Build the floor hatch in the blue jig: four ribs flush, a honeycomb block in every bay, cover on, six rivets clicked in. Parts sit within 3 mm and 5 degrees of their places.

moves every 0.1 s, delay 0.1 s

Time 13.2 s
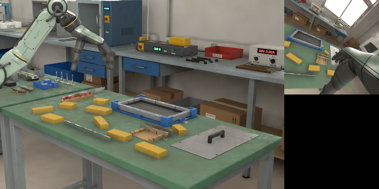C515 R452577641500600500594500535115t519487648i527625649m505626650r484626645e365580623

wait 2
Ri501500500m501500500r500488501
Ri502500500m502500500r500451492
Ri503500500m502500500r502430465
Rm502500500r503441438
Rr504473445
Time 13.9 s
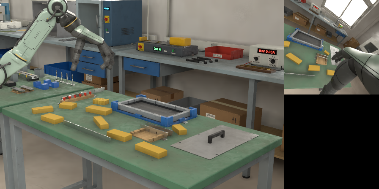C515 R452577641500600500594500535115t519487648i529625649m507626650r483575635e365580623

hold
Rr500500491
hold
R500497500
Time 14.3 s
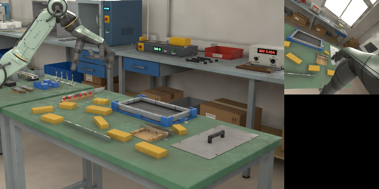C515 R452577641500600500594500535115t519487647i530625649m508626650r487548580e366580623

R500491500e500491500
R500483500e499483500
R500477500e500478500
R499474500e503476500
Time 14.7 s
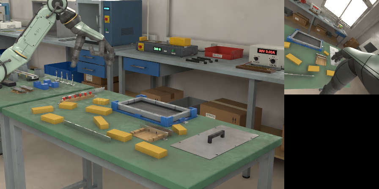C515 R453572641500600500594500535115t519487647i530625649m508626650r487548580e366576623

R500476500e502478500
R500480500e500480500
R500481500e500480500
R500481500e499481500
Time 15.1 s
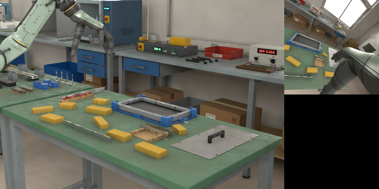C515 R452562641500600500594500535115t519487647i530625649m508626650r487548580e366567623

R499483500e498482500
R499488500e496485500
hold
hold
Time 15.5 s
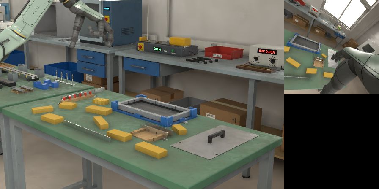C515 R452555640500600500594500535115t519487647i530625649m508626650r487548580e366559623

hold
hold
hold
B501500502
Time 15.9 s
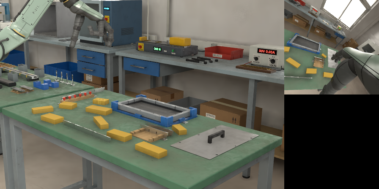C515 R452555641500600500594500535115t519487647i530625649m508626650r487548580e365558623

B507500511
B515500525
R503501503 B524501539
R504503505 B530501548
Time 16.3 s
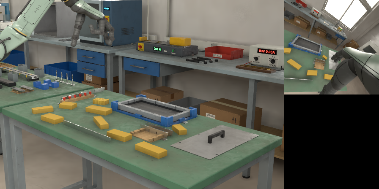C515 R453554647500600500592499538115t519487647i530625649m508626650r487548580e368558627

B532501551
B531501550
B526501543
R497497498 B518501531
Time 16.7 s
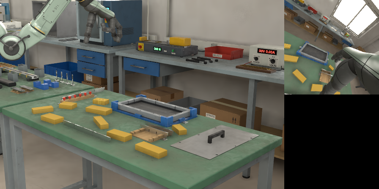C515 R460555681500600500586500552115t519487647i530625649m508626650r487548580e377558647

B509500515
R499498496
hold
hold
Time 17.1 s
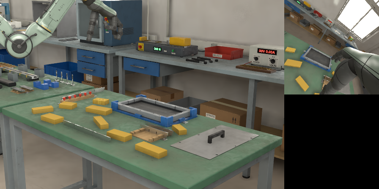C515 R460555693500600499582500557115t519487647i530625649m508626650r487548580e380558655

hold
hold
hold
hold
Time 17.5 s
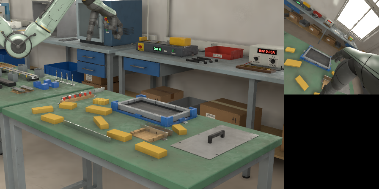C515 R460555692500600500582500557115t519487647i530625649m508626650r487548580e380558654

R499499499
hold
Rt500501500i500498501m500499500
R501504501499504501500t500504501i500493501m500496500
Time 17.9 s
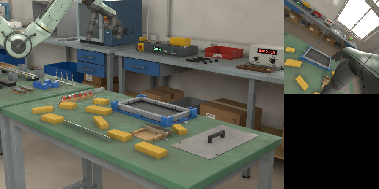C515 R460554692500600500583500556115t519487647i530625649m508626650r487548580e380558654

R502509500498509503500t500507501i500490501m500492500
R503515499498516505500t500509501i500489500m500490500
R505521499497522506500t500510500i500490499m500490500
R506526499497526508500t500510500i500490500m500490500
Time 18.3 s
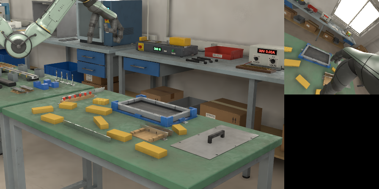C515 R460558692495600498589505544102t520494649i530614650m508618650r487548580e379559656

R506527499497528508500t500511500i500490500m500489500
R506527498498528508500t500511500i500490500m500489500
R505526497499528508500t500511500i500490500m500489500
R503526496500528508500t500511500i500490500m500489500
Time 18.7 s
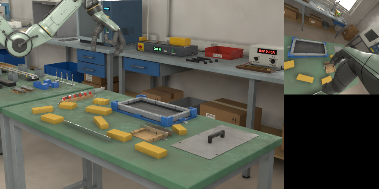C515 R462570691482598500598518505076t520508649i530601650m508604650r487548580e378558660

R501528495501529507500t500510500i500489500m500489500
R499528494502529506500t500510500i500489500m500489500
R498528494502529505500t500509500i500489500m500489500
R497528494502529505500t500509500i500495500m500489500
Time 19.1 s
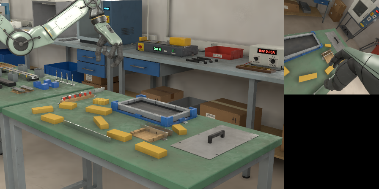C515 R463582689473595512588530463049t520520649i530587650m508590650r487548580e379557661

R497528493503529505500t500510500i500495500m500495500
R495527492504529504500t500503500m500496500
R492528492503529502500t500504500m500498500
R490528492502529501500t500505499i500497499m500496499
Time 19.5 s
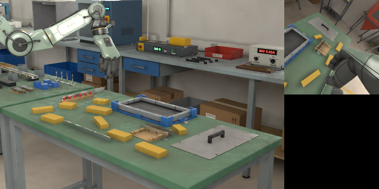C515 R461594687475592529561538431030t520531649i530580650m508581650r487548580e378558660

R487528491502529501500t500501500i500499500m500499500
R486528491502529501500t500501500i500501500
R486528491501530501500i500501500
R485528491501530500500
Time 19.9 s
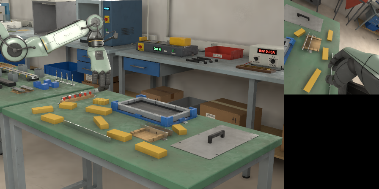C515 R457607684489591540525542413026t520533649i530578650m508578650r487548580e373563658

R484528491500530500500
R482527491499530500500
R480527491499529501500
R479528491499529501500
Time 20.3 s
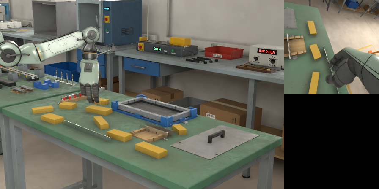C515 R450619680508591541484542411026t520533649i530579650m508579650r487548580e367568655

R480528491498530501500
R482532492497528502500
R484538493495524504500
R489536496494516505500
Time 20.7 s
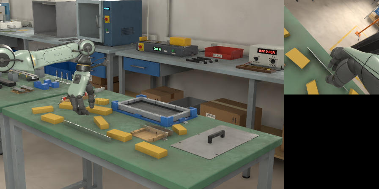C515 R442632676523592532446539425026t520533649i530579650m508579650r487548580e362572654

R497528499495507505500
R500518500497502503500
R500509500
R499504500
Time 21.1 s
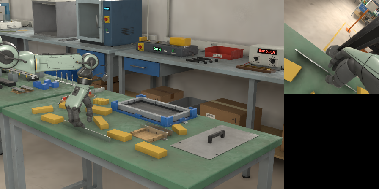C515 R440646674521595521433530432026t520533649i530579650m508579650r487548580e366569656

hold
hold
hold
hold
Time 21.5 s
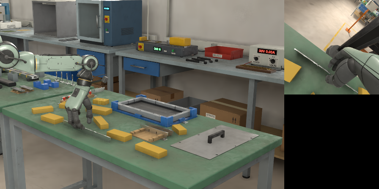C515 R439647674521595521433530432026t520533649i530579650m508579650r487548580e366569656

hold
R500504500t500501500m500499500
R500509500t500504500i500497500m500496500
R500513500t500505500i500496500m500495500
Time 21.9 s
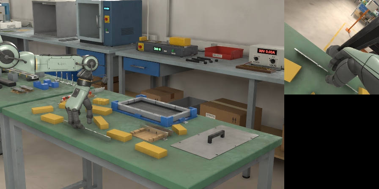C515 R439647674521595521433530432026t520533649i530579650m508579650r487548580e366569656

R500514500t500505500i500496500m500495500
R500511500t500505500i500496500m500495500
R500507500t500504500i500496500m500495500
Rt499504500i501496500m500495500
